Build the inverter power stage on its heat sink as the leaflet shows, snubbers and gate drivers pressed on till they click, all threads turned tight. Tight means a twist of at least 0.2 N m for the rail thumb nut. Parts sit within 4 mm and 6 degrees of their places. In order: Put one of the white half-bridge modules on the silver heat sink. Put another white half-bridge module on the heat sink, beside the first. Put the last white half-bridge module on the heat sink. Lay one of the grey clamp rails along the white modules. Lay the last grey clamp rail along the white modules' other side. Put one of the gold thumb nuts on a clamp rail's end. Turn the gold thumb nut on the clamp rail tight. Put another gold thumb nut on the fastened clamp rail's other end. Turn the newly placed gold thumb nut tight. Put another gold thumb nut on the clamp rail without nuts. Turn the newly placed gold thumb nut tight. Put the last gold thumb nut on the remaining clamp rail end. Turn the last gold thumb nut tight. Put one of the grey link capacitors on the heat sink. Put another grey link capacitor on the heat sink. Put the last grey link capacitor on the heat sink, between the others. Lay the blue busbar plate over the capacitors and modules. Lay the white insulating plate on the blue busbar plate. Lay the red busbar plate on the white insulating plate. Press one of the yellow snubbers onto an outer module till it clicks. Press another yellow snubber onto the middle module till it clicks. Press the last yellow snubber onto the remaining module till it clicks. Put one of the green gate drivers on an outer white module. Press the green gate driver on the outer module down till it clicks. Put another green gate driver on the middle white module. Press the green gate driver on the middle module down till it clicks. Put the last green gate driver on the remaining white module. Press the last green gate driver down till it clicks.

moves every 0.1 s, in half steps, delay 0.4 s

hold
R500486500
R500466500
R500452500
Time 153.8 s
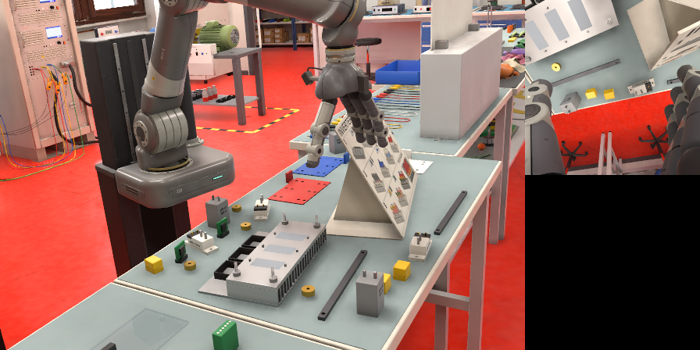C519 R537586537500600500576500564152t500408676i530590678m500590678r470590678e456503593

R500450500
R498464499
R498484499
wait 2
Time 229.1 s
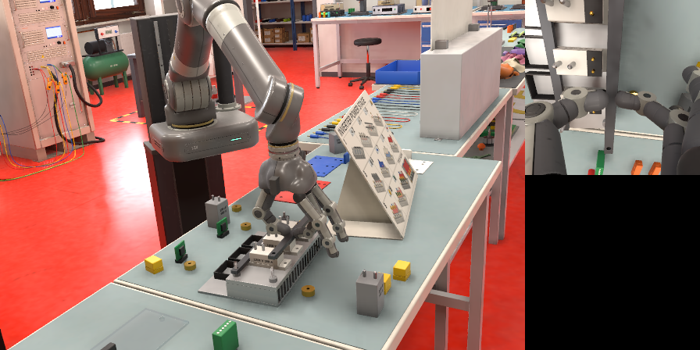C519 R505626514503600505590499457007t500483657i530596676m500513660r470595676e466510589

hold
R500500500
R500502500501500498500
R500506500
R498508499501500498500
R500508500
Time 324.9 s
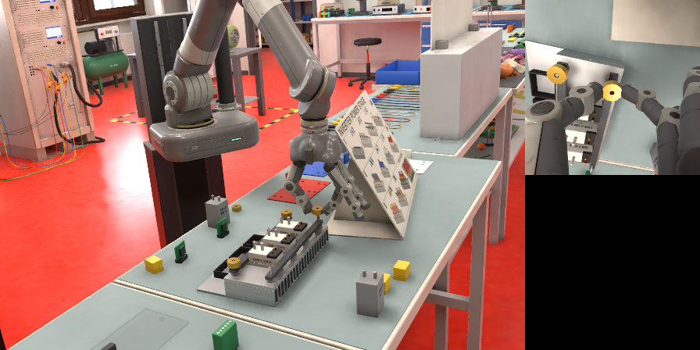C519 R522624550499600501595501468021t500476675i530602674m500520677r470599675e482495616

R500508500
R500508500
R499508502
R497508501
hold
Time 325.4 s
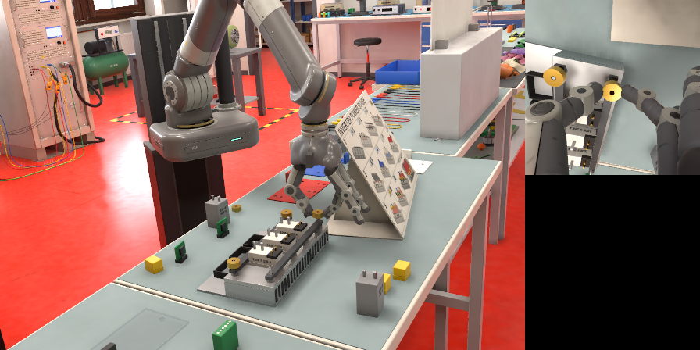C519 R523627550499600501595501468021t500476675i530602674m500521677r470599675e483496615

R500500500
R499500502
hold
hold
hold
hold
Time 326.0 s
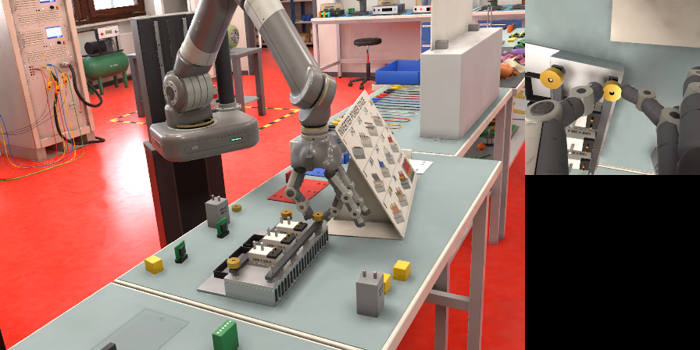C519 R522628550499600500595501468021t500476675i530602674m500520677r470599675e483496615

Rt500511497i500506497m500481493r500499500
Rt500505498i500503499m500491497
Rt500499500i500499500m500501500r500501500
Rt500498500i500497502m500502500r500501500
Rt500497500m500502500
Rm500502500
Ri500506497m500502500r500505497
Rm500502500
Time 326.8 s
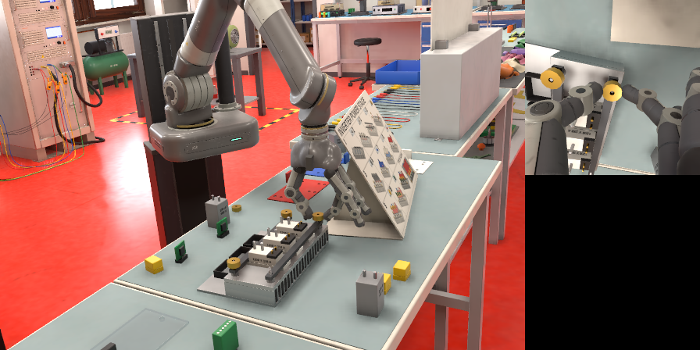C519 R522628550499600500595501468025t500475675i530600675m500523678r470599675e483496615

Ri500510493r500511494
R498502499497498493500t500499500i500512492m500501500r500515490
R496504499496496485500t500500501i500516488m500499500r500519485
R494506501495494479500t500504500i500517486m500496500
R494508501494494477500t500504500i500512490
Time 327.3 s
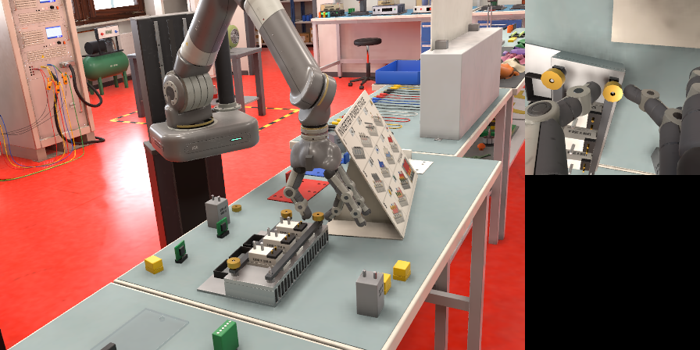C519 R522628550499600501595501468030t500472675i530605672m500526678r470605672e483496615

R496506502494496484500t500501500m500499500
R497500501497500493500t500503499i500504496m500494498r500505495
R500500500501528498500t500509497i500499501m500485495r500502499
R500500500500566500500t500514495i500495504m500477491r500498502
R501500503499586502500i500493505r500494504
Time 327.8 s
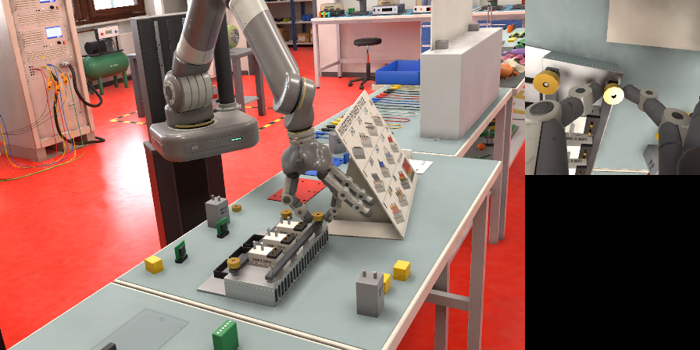C519 R522630550515599496595484473026t500475676i530621660m500524678r470619662e474493614

R501498503499590502500t500513495i500492506m500477491r500492506
R499498502500580500500t500509497i500496503m500484494r500496503
R499498502500544500500t500503499i500502498m500495499r500503498
R499500502499502502500t500499500i500505496m500501500r500506496
R497500501500456500500t500497500m500502500
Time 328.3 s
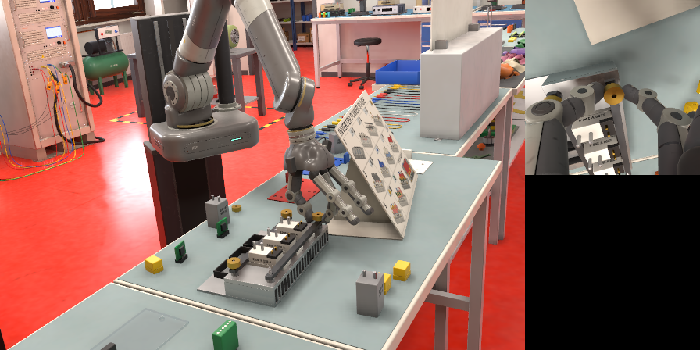C519 R522630550510599488563484424021t500478675i530614666m500522677r470613666e482492621

R497500498500424500500t500499501i500510492m500498500r500508493
R497500498500412500500t500505499i500505496m500488497r500506495
R498498499501410498500t500512497i500496503m500480493r500501499
R500498500501458498500t500514495i500492506m500476491r500495504
R499500502501534498500i500492506m500478491r500491507e519498518
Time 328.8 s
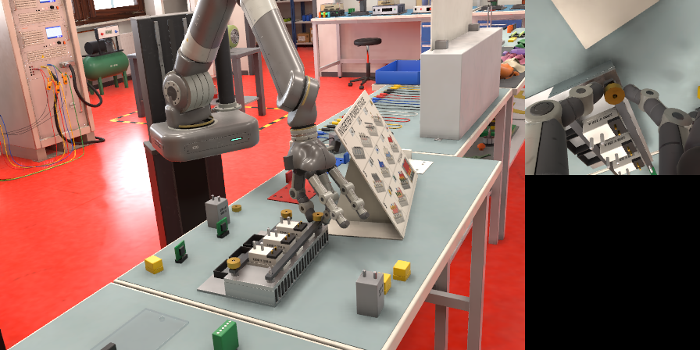C519 R522630550511599489572484432026t500475675i530619662m500524678r470617663e480492620

R501498503500578500500t500512496i500492505r500492506
R502498504499590502500t500511496i500492505m500480492r500493505
R501498503500586500500t500508498i500495503m500485495r500496502
R501498503500552500500t500503499i500502499m500495498r500501499
R500498500499508502500t500499500i500505497m500501500r500505497
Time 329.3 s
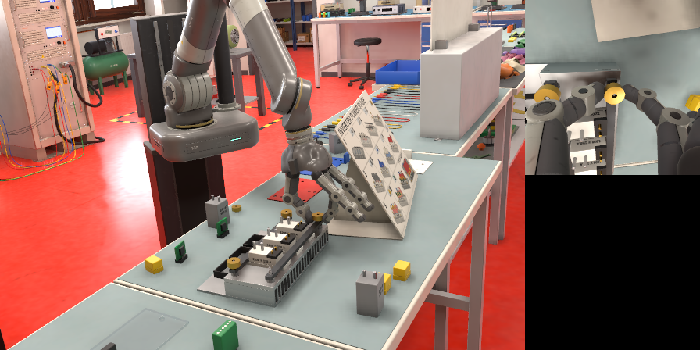C519 R522630550513599490577484439019t500479675i530612667m500521678r470613667e479492619

R498500499500462500500t500498500i500505497m500502500
R498500499500428500500i500514489m500499500r500509493
R497500498500412500500t500505499i500510493m500489497r500508493
R498498499501410498500t500512496i500499500m500481493r500503497
Rt500515495i500492506m500475490r500493505
